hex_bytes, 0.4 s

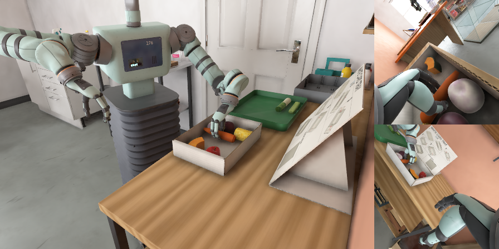R -279 276 626, 0 100 0, 89 0 -46, 65, tips 13 0 105, 18 77 106, 4 78 105. L 98 428 758, 0 100 0, 61 0 79, 24, tips 12 -18 104, 17 -57 105, 3 -52 107. Base. Camera 1315, -2 45 89, 100 4 0

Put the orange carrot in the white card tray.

8008008008008008002FB8008008008008008008008008007CD8D34B47FE7FC718BFB8018078068007F68067FE7FA7F9800800800
